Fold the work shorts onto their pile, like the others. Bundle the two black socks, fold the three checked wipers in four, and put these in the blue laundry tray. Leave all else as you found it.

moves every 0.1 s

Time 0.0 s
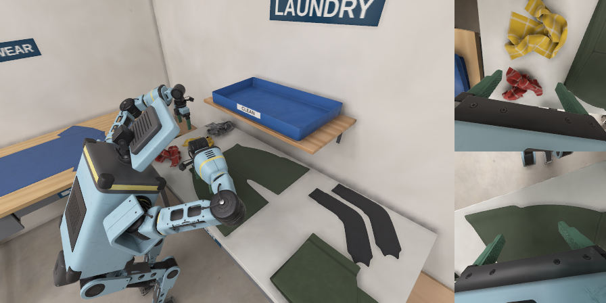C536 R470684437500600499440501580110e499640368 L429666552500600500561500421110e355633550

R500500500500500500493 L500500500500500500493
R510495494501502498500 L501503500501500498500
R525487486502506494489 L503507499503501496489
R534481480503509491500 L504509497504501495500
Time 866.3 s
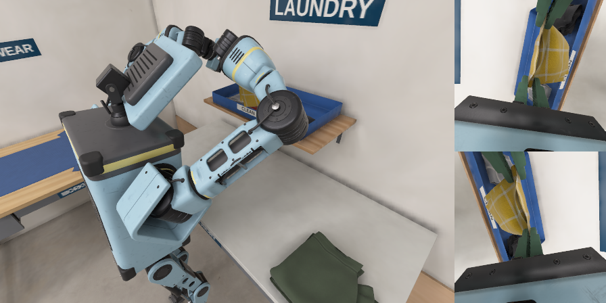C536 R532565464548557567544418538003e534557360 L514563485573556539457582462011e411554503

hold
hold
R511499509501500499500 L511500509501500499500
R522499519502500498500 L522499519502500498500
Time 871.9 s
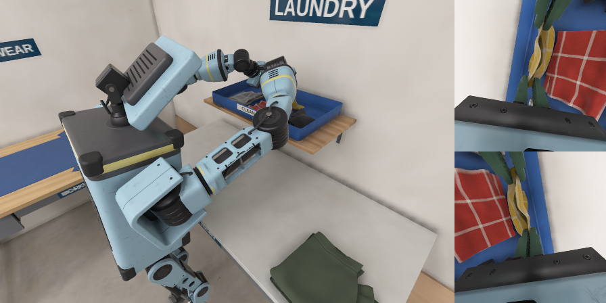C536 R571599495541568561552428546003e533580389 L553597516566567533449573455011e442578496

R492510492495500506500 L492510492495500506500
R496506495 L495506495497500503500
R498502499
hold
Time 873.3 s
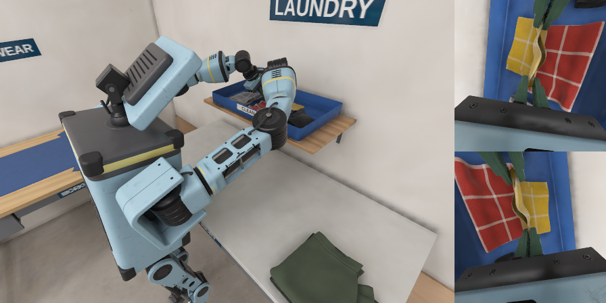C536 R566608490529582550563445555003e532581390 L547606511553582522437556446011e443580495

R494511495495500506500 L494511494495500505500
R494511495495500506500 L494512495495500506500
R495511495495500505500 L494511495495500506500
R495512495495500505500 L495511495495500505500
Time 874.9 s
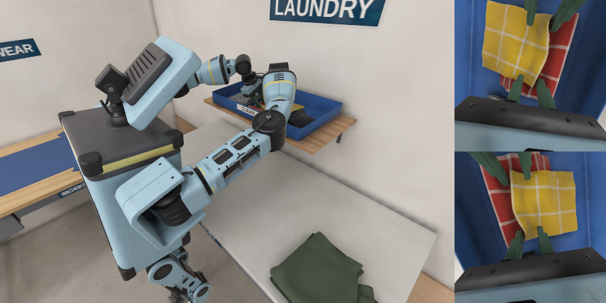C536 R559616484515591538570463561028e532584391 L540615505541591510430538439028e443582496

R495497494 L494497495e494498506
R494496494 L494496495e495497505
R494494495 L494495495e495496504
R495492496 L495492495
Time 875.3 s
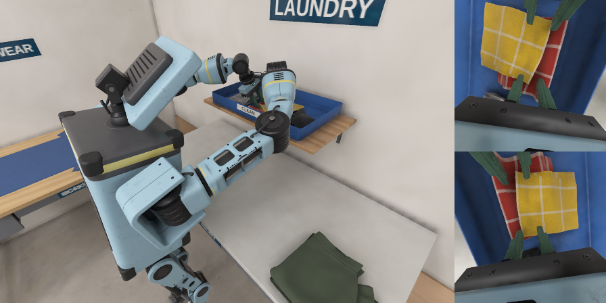C536 R557614482515591539570463561028e534583388 L538613503541591510430538439028e441580498

R495490496 L495490496
R495488496 L496488496
R495485496500500499504 L496485496500500500504
R495480495502500498500 L495480495501500499500
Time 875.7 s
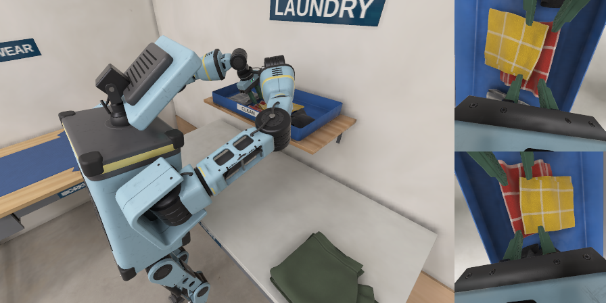C536 R554608480516591539570462561032e534580386 L536607501541591510430538439032e439578498

R494476494503500497506e501485490 L494476495503500498506
R493472493503500497500 L493472494504500496500
R492469493503500496507 L492468493504500495507
R491465492504500495500 L491465493504500495500
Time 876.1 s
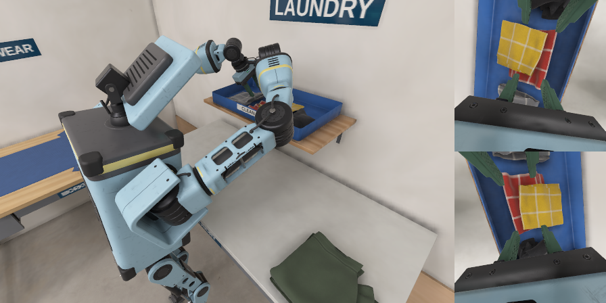C536 R551595477521588543567455559045e534573382 L533593499547587515433546442045e435572499

R490465492505500495500 L491466492504500496500e489480498
R494478495 L494478495503500497500
R499494498 L498493498501500499500
R501500501
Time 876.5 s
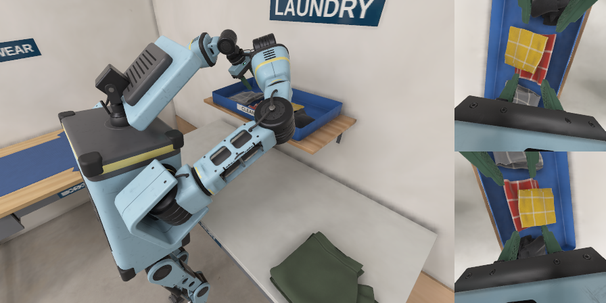C536 R549587476524585546566450557045e534569379 L530586497550585518435551443045e432567499

hold
hold
hold
R499500499 L499499499
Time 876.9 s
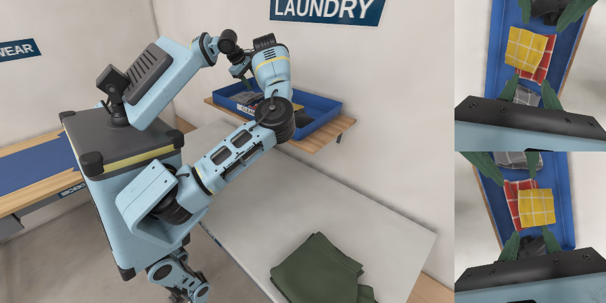C536 R549587476524585547566450557045e534569379 L530586497550585518435551443045e432567499

R499500500 L500500499
hold
R500500500
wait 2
R493497491500500499511 L487497496501500500511
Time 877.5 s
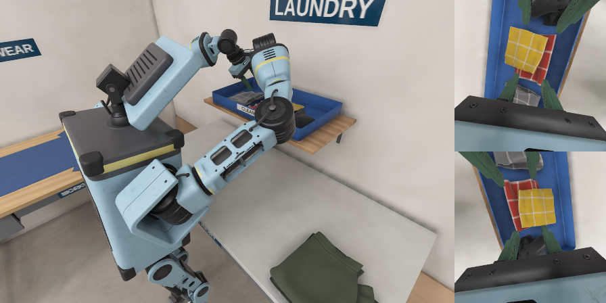C536 R549587476524585547566450557045e534569379 L530586497550585518435550443045e432566499

R485493482500500498522 L475493493501500500521
R481490477500501498500 L470490492501499499500
R481492477500501498513 L470492491501499500514
R483493479500501498500 L471492491502500500500
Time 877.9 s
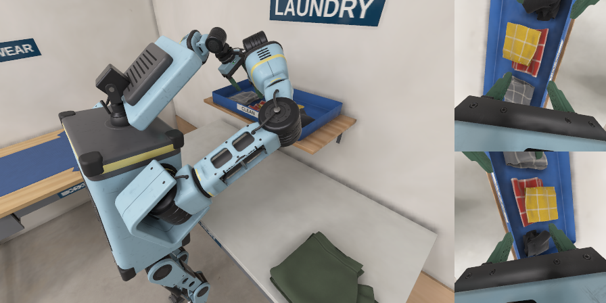C536 R541583467527584547565448556077e536566371 L518582493550584521436552444077e423564504

R484493479500500498511 L472492492502500500511
R483492479500500498500 L472492492e478493506
R482492479500501499511 L471492491501500500511e478491504
R481492478500501499500 L471492492502499500500
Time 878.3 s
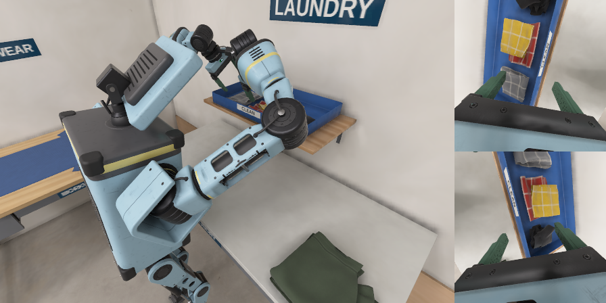C536 R534580458530583547564446555100e537563364 L506578490551583523437554445099e413561507

R482492478500501498510 L471492492501499500510
R483493479 L472492491501500500500
R485493481500500499500 L474492492
R490496488499500499500 L484495496501500501500
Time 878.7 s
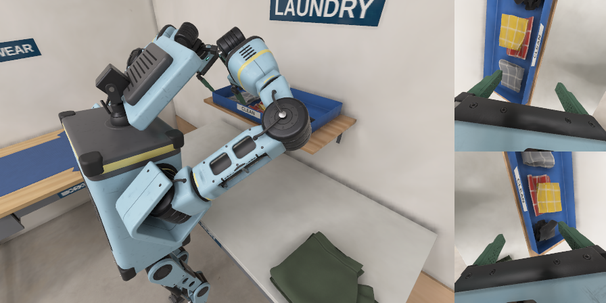C536 R526576449533582547563444554110e536561358 L493575486551582525437556446109e404560509

L495498499
hold
R501500501500500500500
hold
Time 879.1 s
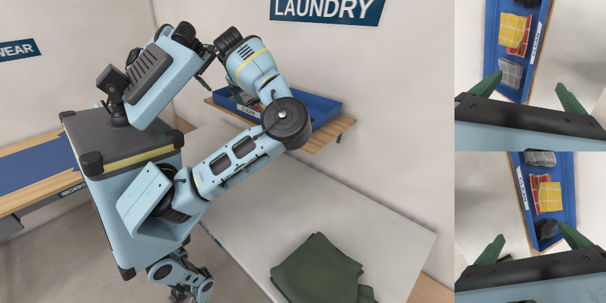C536 R525576448533582546562444554110e536560358 L492575486551582525437556446109e404559509

hold
R500500499 B496500500
B486500500
B473500500
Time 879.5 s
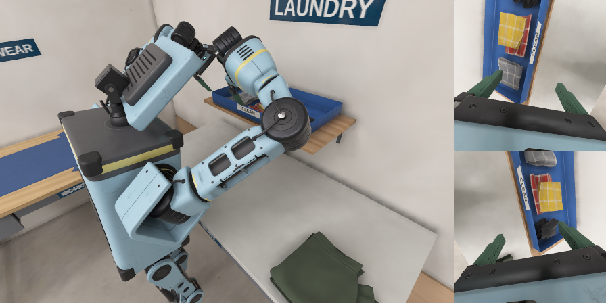C536 R525576448533582546562444554110e534560356 L492575486551582525437555446109e402559508

B460500499
B449500499
R496498497 B442500499
B440500500
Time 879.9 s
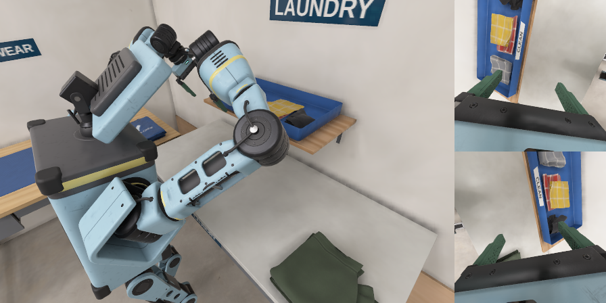C536 R507576433533582547562444554110e518560343 L474574471551582525437556446109e386559494

B443500500
B448500499
B457500499
B469500500
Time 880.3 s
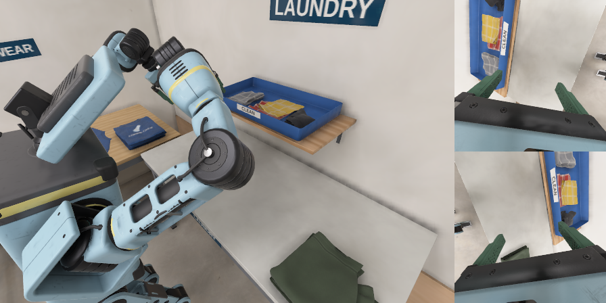C536 R489576417534582547562444554110e500560328 L456574455551582525437556446109e369559479

B483500500
hold
hold
hold
